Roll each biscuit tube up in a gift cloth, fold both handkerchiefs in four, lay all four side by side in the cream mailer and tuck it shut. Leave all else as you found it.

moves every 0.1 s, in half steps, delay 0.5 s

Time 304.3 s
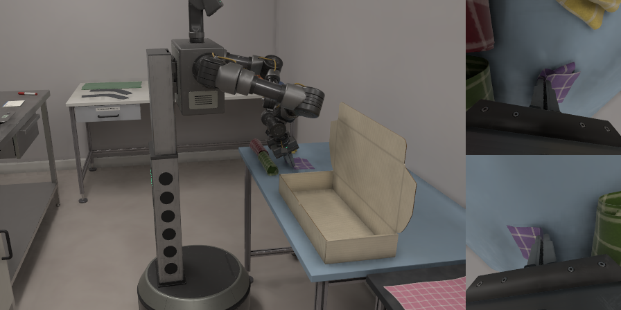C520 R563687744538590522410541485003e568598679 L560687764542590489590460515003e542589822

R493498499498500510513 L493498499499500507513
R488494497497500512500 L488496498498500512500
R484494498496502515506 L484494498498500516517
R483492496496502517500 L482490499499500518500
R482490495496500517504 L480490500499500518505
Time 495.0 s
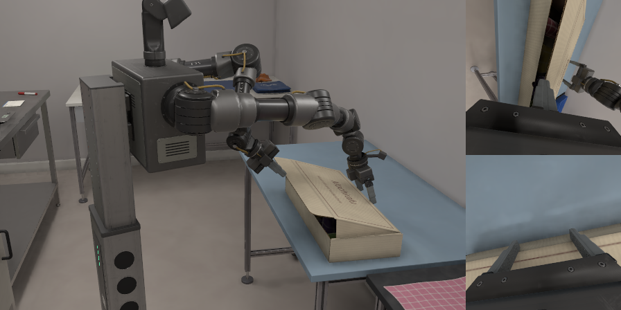C520 R616673631531595504515500401101e558581585 L541651629573568511567427510000e509558657

R490508502 L499504498500500500500
R492508501 L497510499499500507500
L498514501498500512500
L498518501497500514500
L498520501497500514500
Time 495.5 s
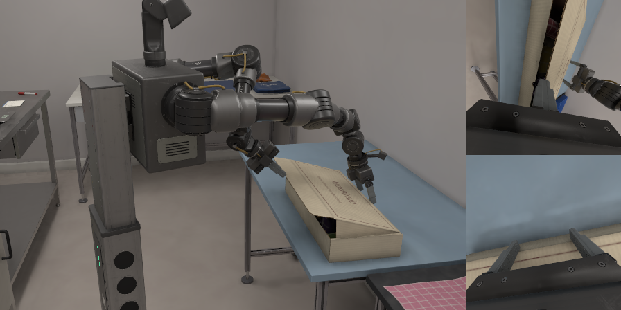C520 R616673631531595504515500401101e558581585 L541651629572568511567427510000e509559658

L498520501497500514500
L498522501498500516500
L498520501498498516500
L501520502497498514500
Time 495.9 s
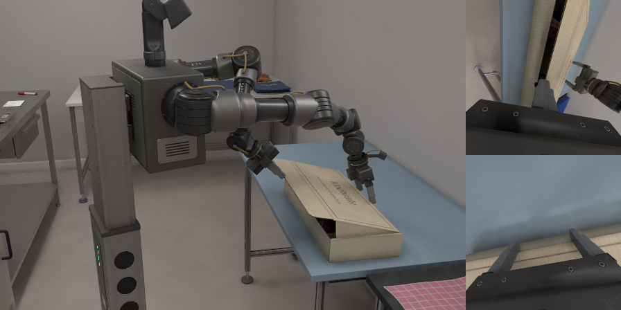C520 R615673631530595505515500401101e557581585 L540653629570571511570429511000e509559660

L501520502497500514500
L503520501497500514500
L503520501497500514500e499522527
L505518502497500514500e497524529
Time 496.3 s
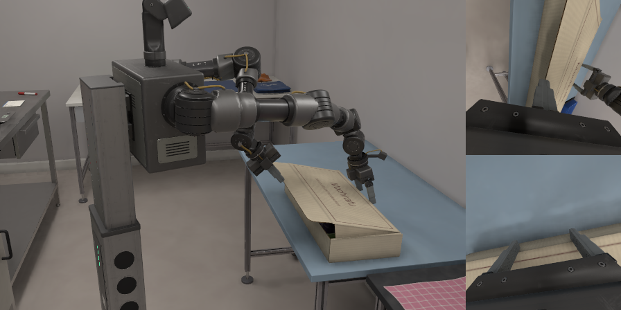C520 R615673631529595505515500401101e557581585 L539657629562578510577437512000e509561665

L505520502497500514500e499530527
L505522502497500514500e498532525
L508526503497500514500
L508526503497500512500
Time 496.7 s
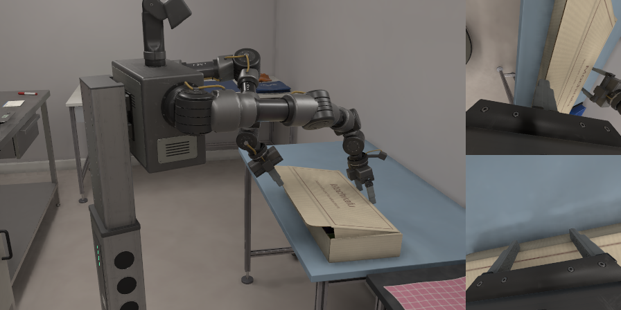C520 R615673631529595505515500401101e557581585 L539661629552585508584447513000e509564671

L507520501500500509500
L507516501
L505514502501500502500
L505514502
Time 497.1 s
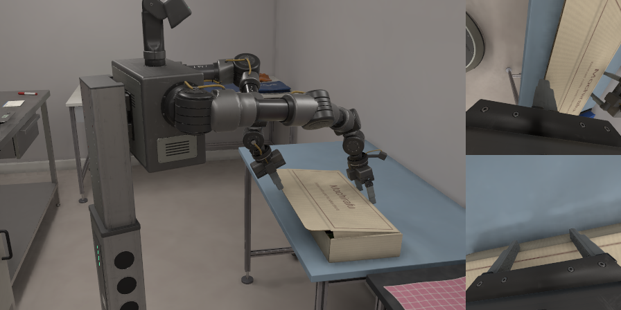C520 R615673631529595505515500401101e557581585 L539665629543590507589456514000e508570676

L507514501
L507514501500498500500
L507512501
L507510501500500500500
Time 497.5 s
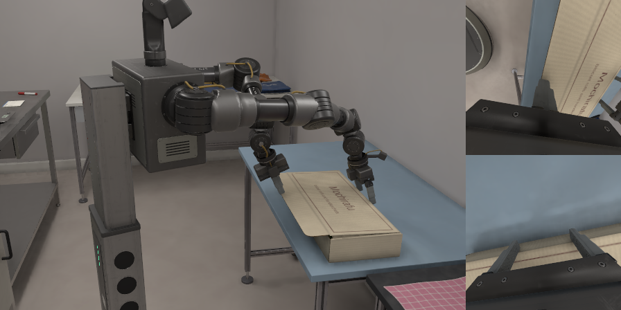C520 R615673631529596505515500401101e557582585 L540668629538592506591462514000e508572676

L507510501
L507510501
L507512501
L507510501
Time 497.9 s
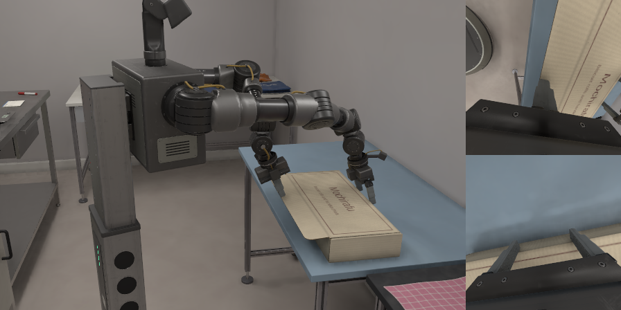C520 R615673631529595505515500401101e557582585 L540671629537593506592463514000e508574676

L507508501
hold
hold
hold
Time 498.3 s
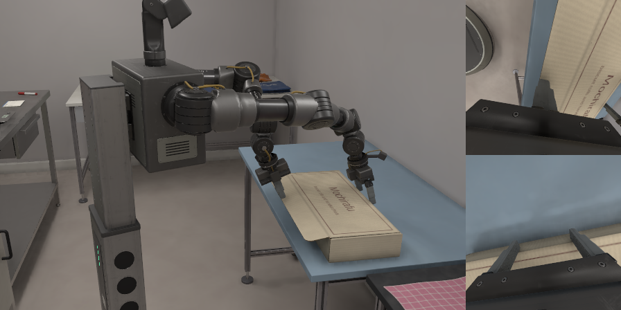C520 R615673631529595505515500401101e557582585 L541673629536593506592463514000e508576676

L507508501
L507512501
L505516502500500496500
L505516502
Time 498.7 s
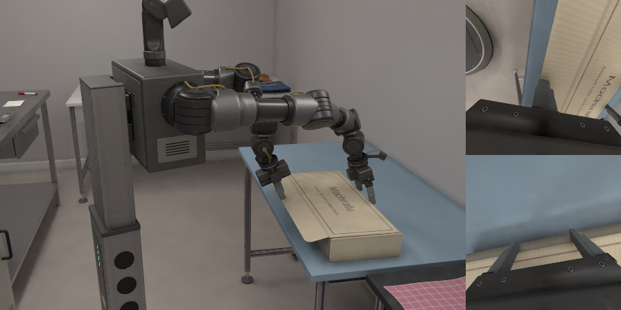C520 R615673631529595505515500401101e557582586 L541673629537593506592463514000e508576676

L507516501500500496500
L508516503
L510516502501500497500
L510516502501500497500e498520501
L512514503e496526506
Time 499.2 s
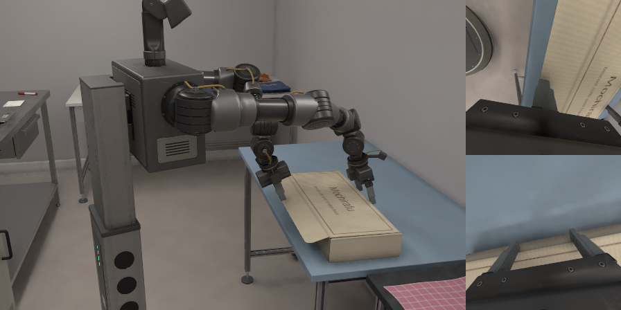C520 R615673631529595505515500401101e557582586 L541675629537593506592462514000e508577676

L512514503501498497500e496528506
L514514503500498496500
L515512504
L517510504
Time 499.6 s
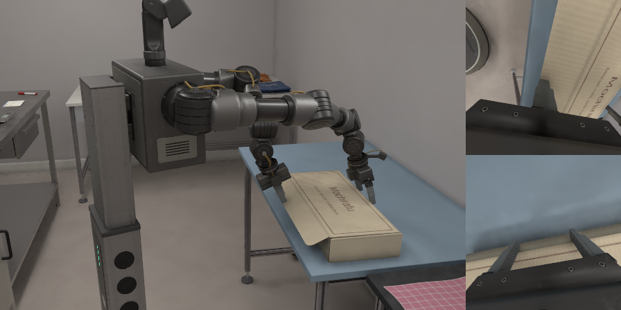C520 R615673631529595505515500401101e557582586 L542677629540592506591460514000e508580676

L517510504501500497500
L518508505500500496500
L518508505500500496500
L519504505500500496500
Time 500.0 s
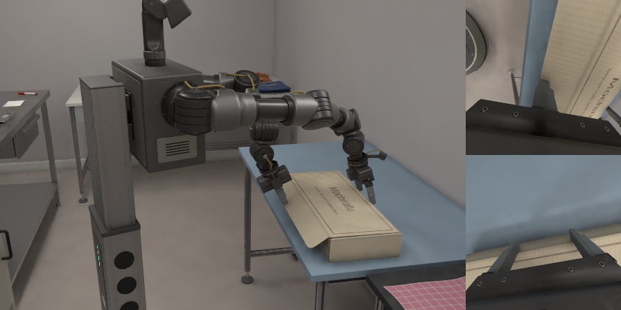C520 R615673631530595505515500401101e557582585 L543679629541591507590458514000e508583677

L519502505
L519500505502498495500
L519498505
L517496504501500493500
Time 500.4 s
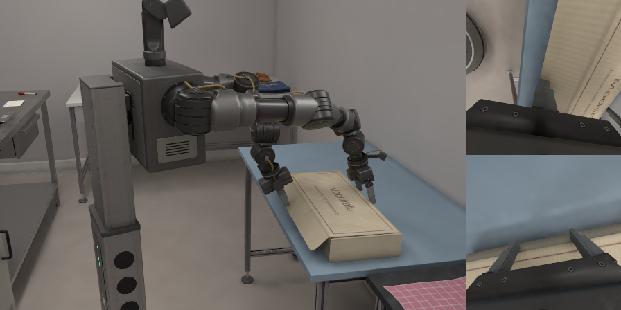C520 R615673631530595505515500401101e557582586 L545680630542590506589457514000e507585677

L517494504
L517492504499500494500
L517490504
L514488503
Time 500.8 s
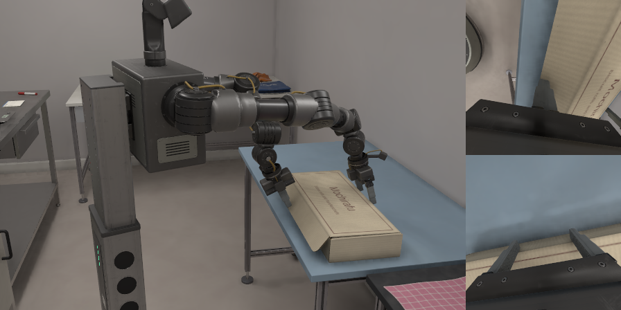C520 R616673631530595505515500401101e557582585 L547681630543590507589457514000e507585676

L514484503
L514482503
L514482503
hold
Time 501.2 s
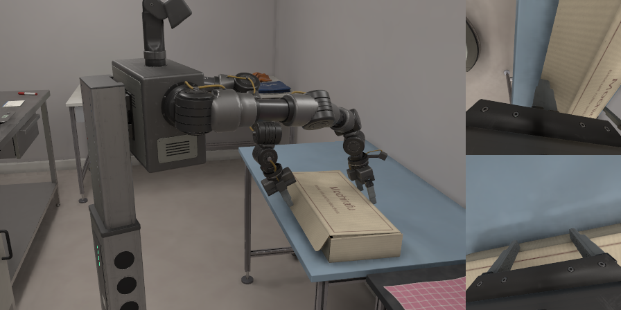C520 R616673631530595505515500401101e557582585 L548681630545589507588455513000e507585677

hold
hold
L510492502
L512488503
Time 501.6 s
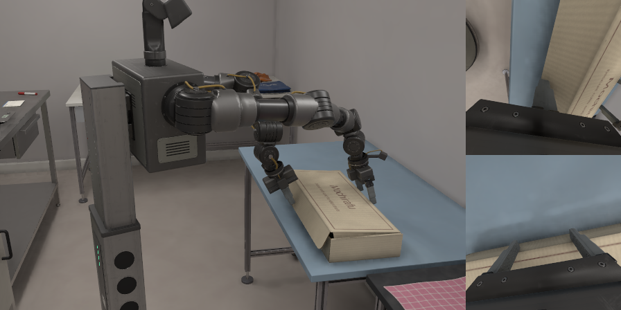C520 R616673631530595505515500401101e557582585 L550678630545589507588454513000e507583677

L514486503
L514484503
L514482503501500497500
L514480503
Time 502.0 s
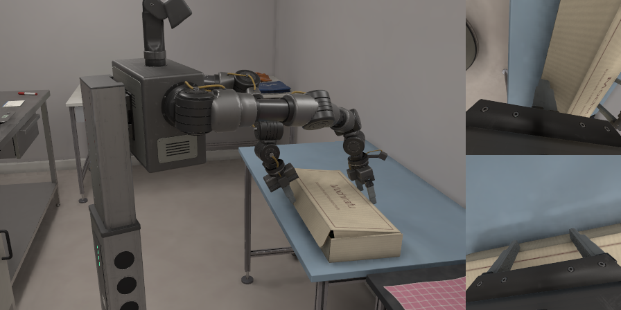C520 R616673631530595505515500401101e557582585 L550677631545589507588454513000e508583677

L512480503
L512480503
L512482502
L512482502
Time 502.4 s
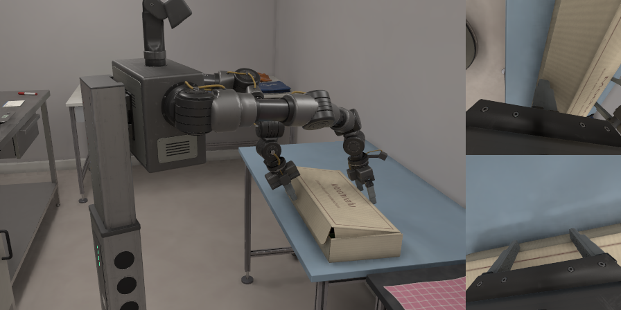C520 R616673631530595505515500401101e557582585 L552674631545589507588454513000e508581677

L512480502
L512480502
L512482502e503482501
L512486502e501484497
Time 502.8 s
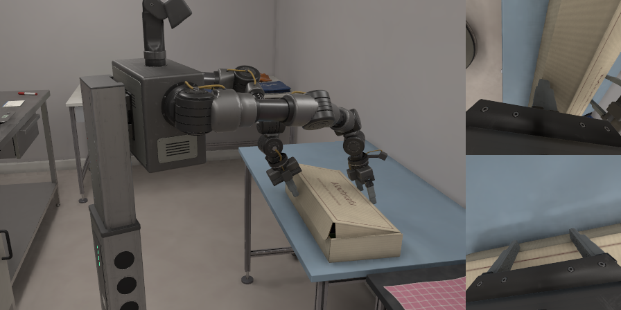C520 R616673631530595505515500401101e557582585 L553671631545589507588454513000e508579677

L510488502
L510490502
L510492502
L512496503
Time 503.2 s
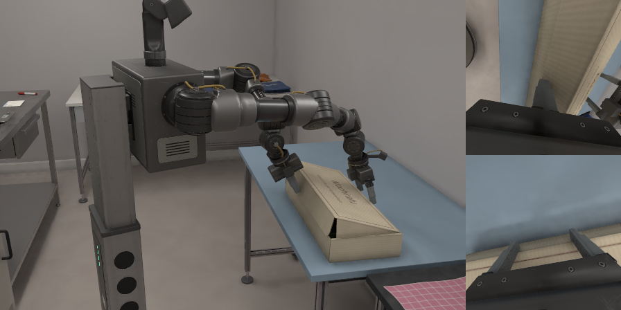C520 R616673631530595505515500401101e557582585 L554667631545589507588454513000e508575678

L512498503
L512498503
hold
L507498501
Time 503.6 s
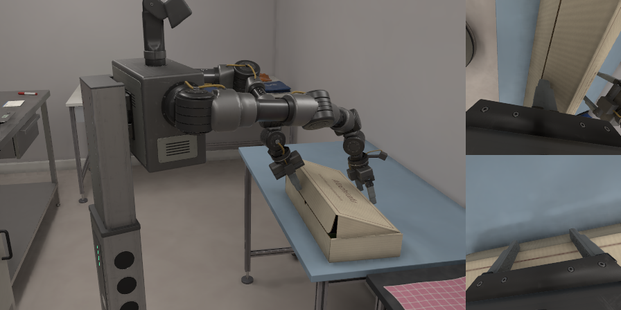C520 R616673631530595505515500401101e557582586 L555665631546589507588454513000e508574677

hold
hold
L503506501
L500512500
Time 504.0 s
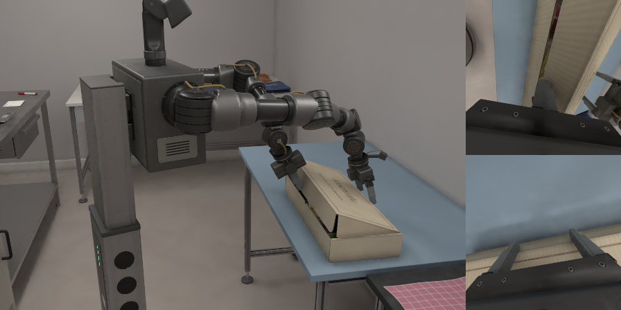C520 R616673631530595505515500401101e557582586 L557665632546589507588454513000e508574677

L500516500
L500512500
L501510502
L501508502
L503510501
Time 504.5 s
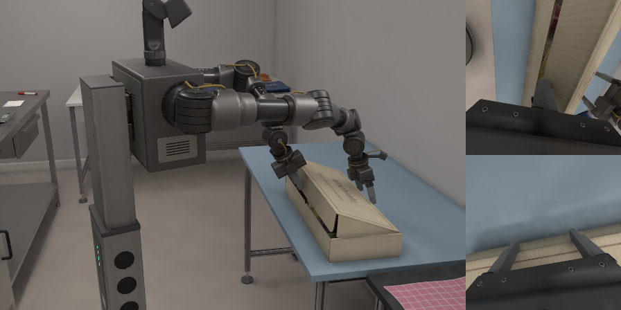C520 R616673631530595505515500401101e557582586 L557666632546589507588454513000e508574677

L503510501
L501508502
L500508500
L500506500
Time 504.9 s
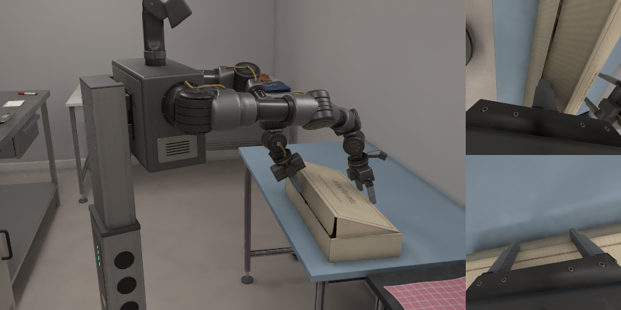C520 R616673631530595505515500401101e557582586 L556668631546589507588454513000e508576677

L500504500
L498500501
L498500501
hold
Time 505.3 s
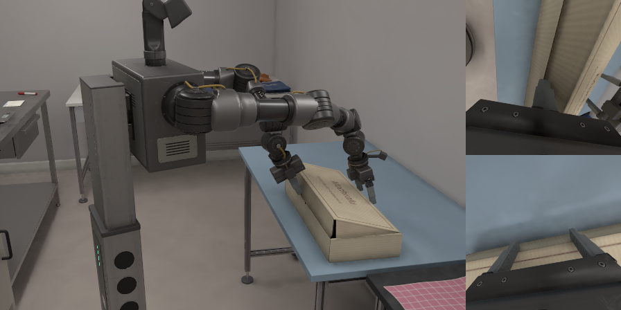C520 R616673631530595505515500401101e557582586 L556670631546589507588454513000e508577677

hold
hold
R494502501
R496500500
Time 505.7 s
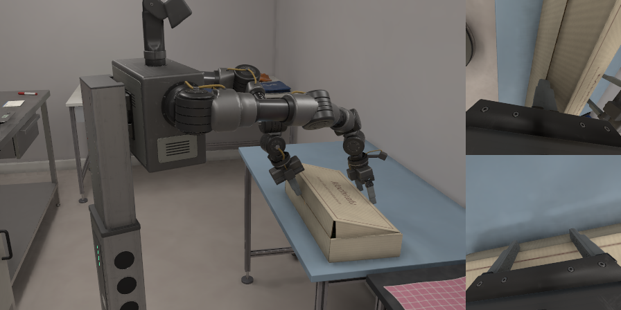C520 R616673631530595505515500401101e557582586 L555670631546589507588454513000e508578677

R500492500
R500482500
R497470497500500500500
R490462491501500502500 L500500500
R474460476501500506500
R458466459498500510500
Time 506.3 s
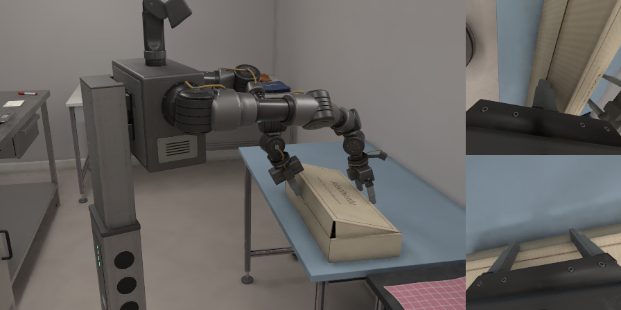C520 R616673631529596505515500401101e557581586 L555670631546589507588454513000e508578677

R444472441497500512500
R436474434498500516500
R435474430498500516500
R431476432496500517500
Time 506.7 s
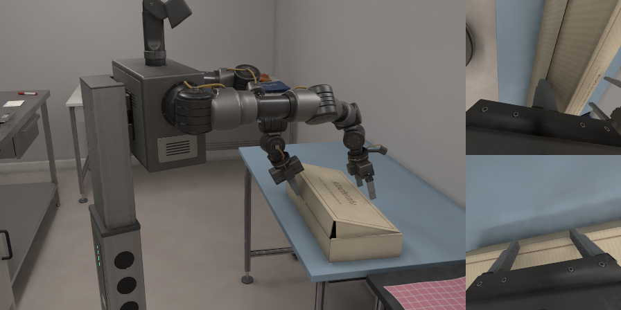C520 R614667630528596504515500401101e559577583 L555670631546588507587453513000e508578677

R430480439496500517500e510470432
R427484447496500517500
R425486452497500514500
R424488456497500514500
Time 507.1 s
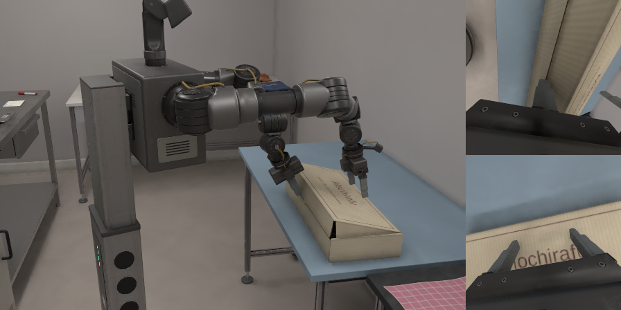C520 R603661618520598503515500401101e564568568 L555670631546588507587453513000e508578677

R425488458497500514500
R433492461497500514500
R451500473498500512500
R471508484
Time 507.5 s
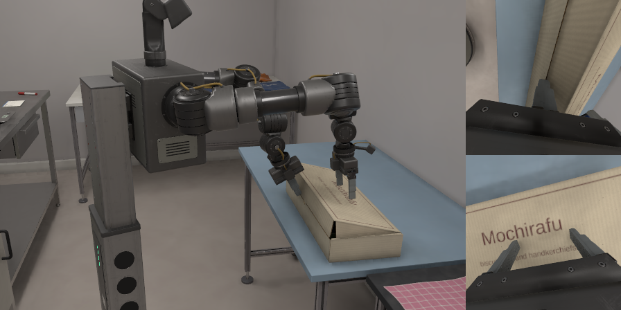C520 R589657607510599502515500401101e567563554 L555670631546588507587453513000e508578677

R489514494
R497516497
R500514500
R500508500
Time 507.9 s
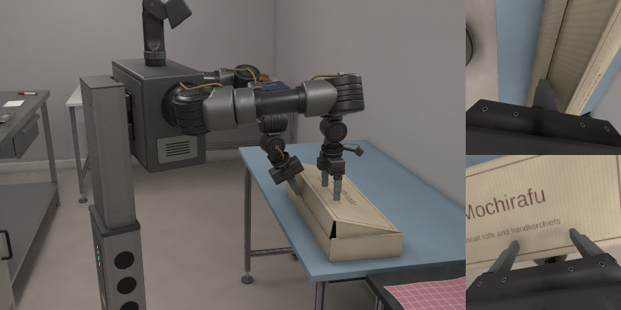C520 R575655599502600501515500401101e567561544 L555670631546588507587453513000e508578677

hold
R500504500
hold
hold
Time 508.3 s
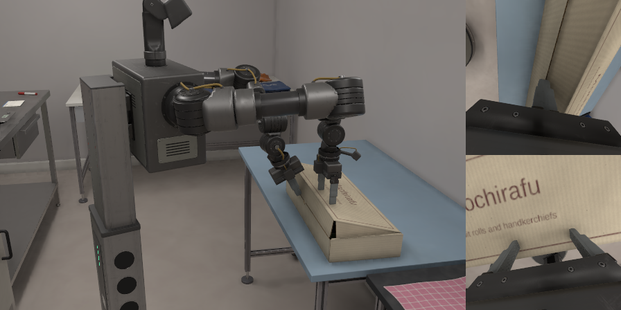C520 R573658598500600500515500401101e567563542 L555670631546588507587453513000e508578677

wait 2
R500504500 L497498499
L494496501
R498508501 L488494498
R498512501 L486490497
R496514500 L481484495
R496516500 L474474496
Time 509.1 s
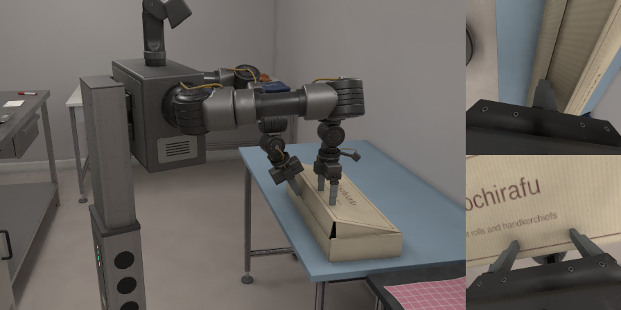C520 R573658598500600500515500401101e567563543 L555670631546588507587453513000e508578677

R496518500 L470466496
R496518500 L465460494500500500508e499466498
R497516499 L463458494e501462497
R497516499 L463454496500500500527e499458498
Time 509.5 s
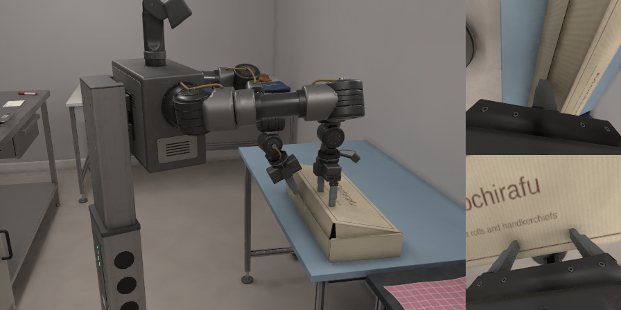C520 R572659598500600500515500401101e568564543 L552669631546588507587453513000e508577678

R498514501 L464454503e497448499
R498514501 L462454508500500500535e495432498
R498512501 L464452511e493434499
R497512499 L464454513501500502519e490436498
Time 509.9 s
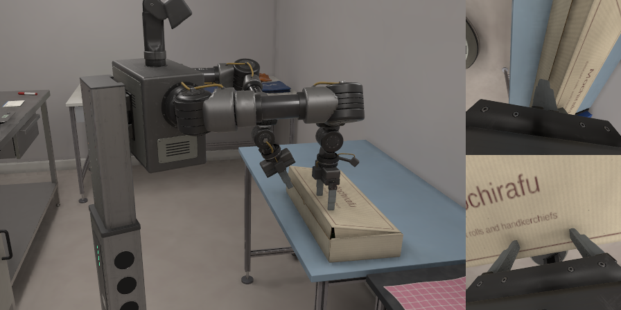C520 R572663597500600500515500401101e568566543 L546662630546588507587453513000e508572678

R497512499 L472464510e491450500
R497510499 L480474509
R497508499 L488486503500500500500
R496506500
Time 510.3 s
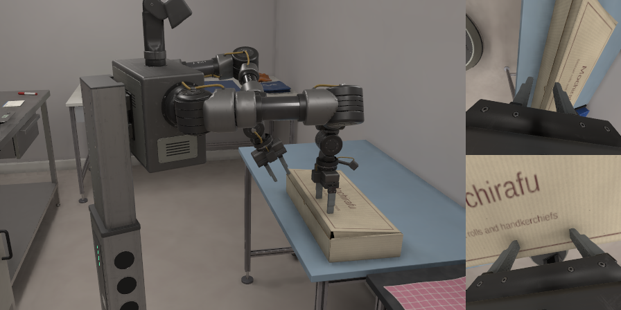C520 R571665597500600500515500401101e568568543 L539652631547588507587453513048e507562678

hold
R498502501
hold
L500500500
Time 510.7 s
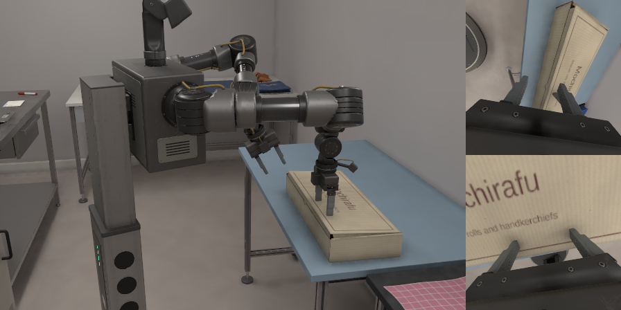C520 R571667597500600500515500401101e568570544 L533645633547588507587453513060e506551678

hold
R500502500
R500506500
R500510500
R500510500
R500510500
R500510500
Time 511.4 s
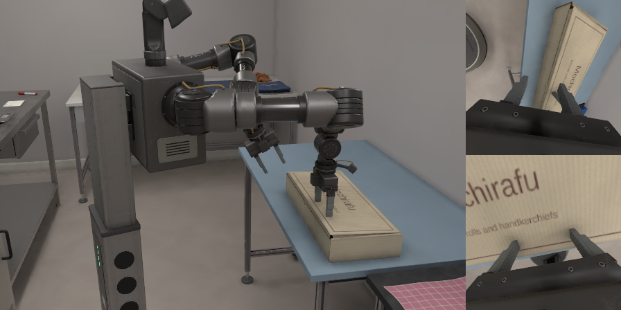C520 R570668597500600500515500401101e568570544 L533645633547588507587453513060e506551678

R500508500
R500508500
hold
hold
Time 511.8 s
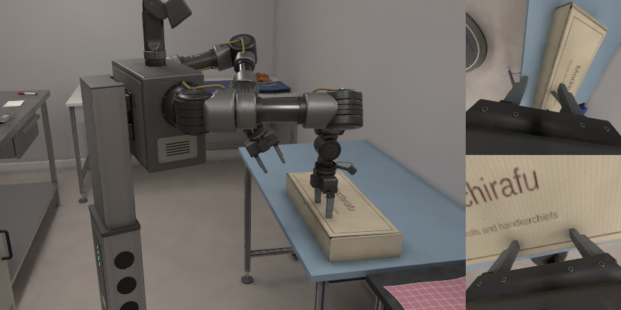C520 R570670597500600500515500401101e568571544 L533645633547588507587453513060e506551678

hold
R500500500
R500498500
R500494500
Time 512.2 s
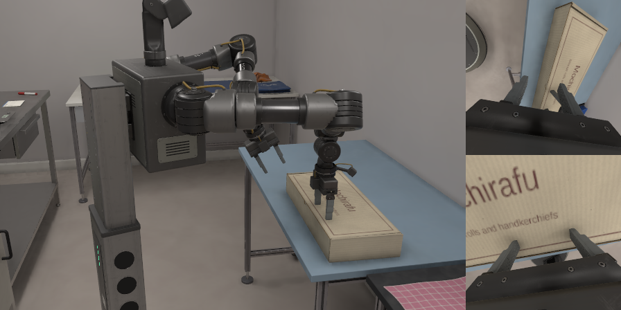C520 R570671597500600500515500401101e568572544 L533645633547588507587453513060e506551678

R500490500
R500488500
R498486501
R497482499
R499478498500500500503e499478498
R498472496
R496472495500500500505
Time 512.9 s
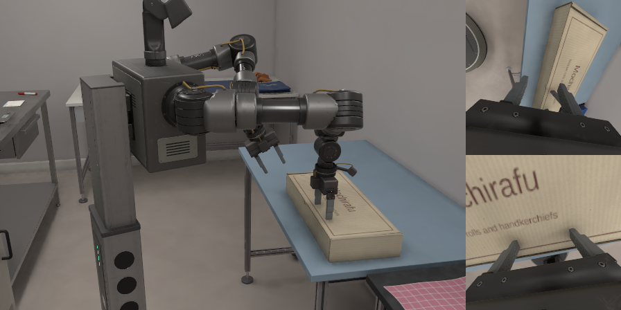C520 R571670597500600500515500401101e568572544 L533645633547588507587453513060e506551678

R496474495
R498482496
R499490498
hold
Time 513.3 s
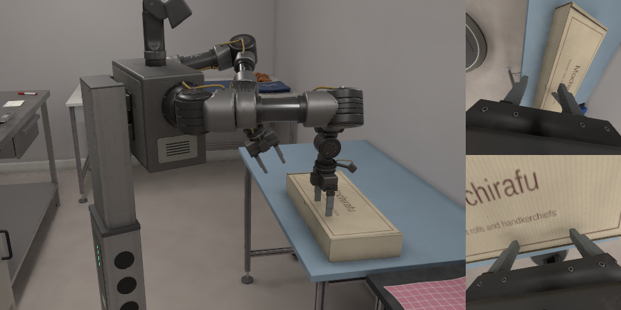C520 R570666597500600500515500401101e568568543 L533645633547588507587453513060e506551678

hold
R494490496 L496498506500500500503
R487476490500500500503 L492496512500500500510
R474456481 L485490526e490474517
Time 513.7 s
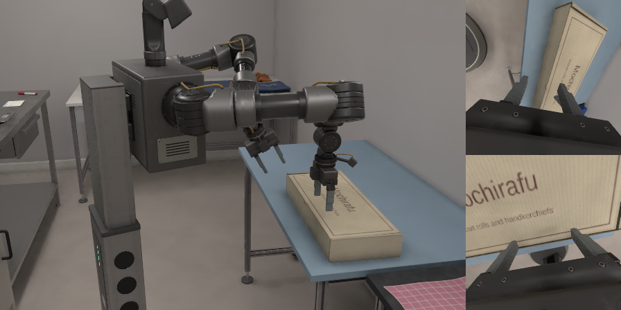C520 R570662596500600500515500401106e568565542 L533645633547588507587453513060e506551678

R463442475500500500504 L477484536500500500510e485456520
R456436464e490450463 L471480548e480456530
R452438455e486440458 L467480554500500500510
R452446445e483444451 L466480558
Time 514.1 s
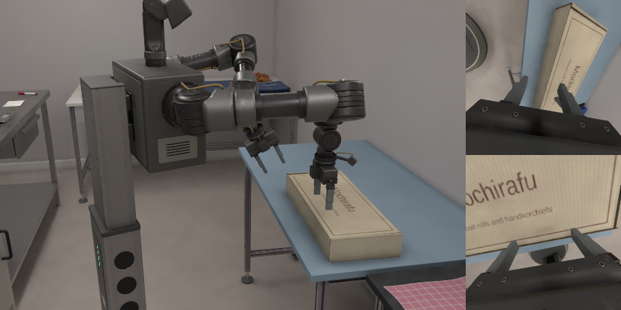C520 R569659595500600500515500401106e567564540 L533645634546588507587453513070e505551679

R451454438e482458443 L466478558500500500510
R448458431 L466478556
R449462428 L467480554501500502507
R450464430e474470435 L469482550
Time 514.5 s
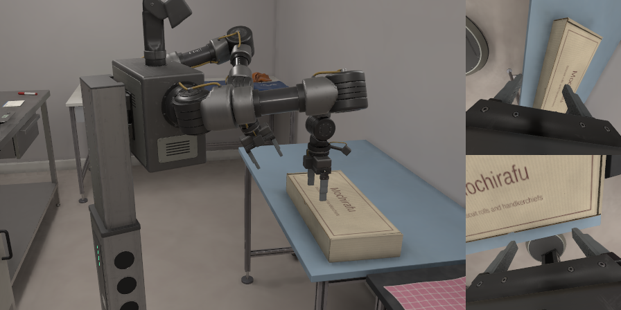C520 R562649590501600501515500401110e566557535 L528642641547588507587453513087e503544683

R454468435e469460444 L473484544
R464474452e475466457 L481488532
R475482467e483480470 L487492521
R488492483 L496496511
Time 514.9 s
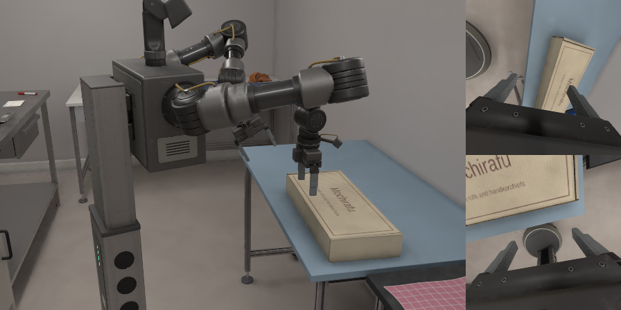C520 R552639577501600501515501401110e563548523 L522638653547588507587453513107e497540694

hold
hold
hold
L498500501
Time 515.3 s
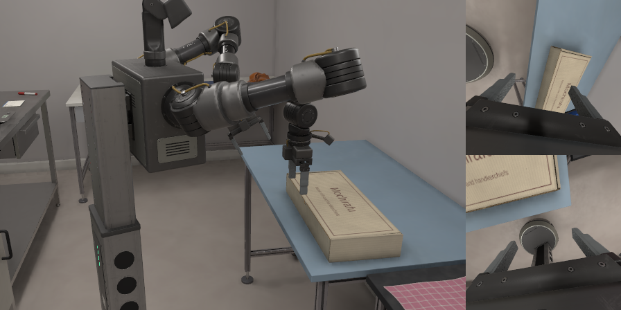C520 R543633566501600501515501401110e557542512 L517635660546588507587453513108e492537703

hold
hold
hold
hold
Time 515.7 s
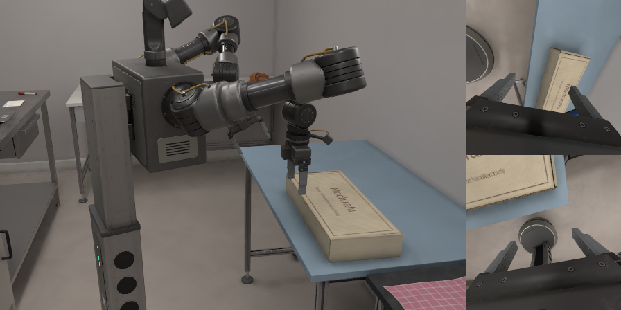C520 R543633564500600500515500401110e556541510 L517634661546588507588453513108e491536705

hold
hold
hold
hold
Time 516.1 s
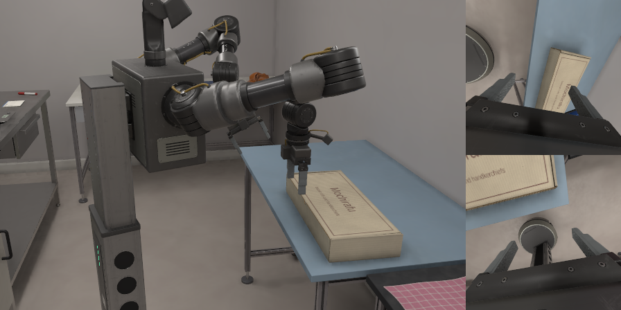C520 R543633564500600500515500401110e556541510 L517634661546588507587453513108e491536705

hold
hold
hold
hold
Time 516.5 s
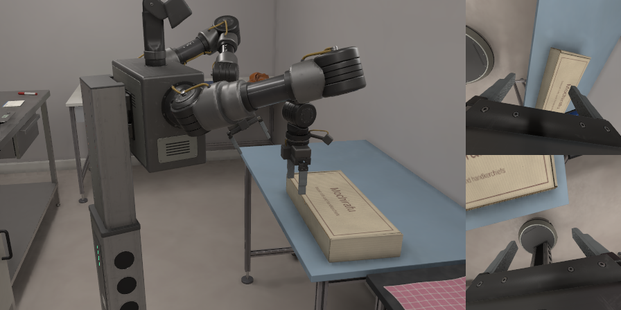C520 R543633564500600500515500401110e556541510 L517634661546588507587453513108e491536704

hold
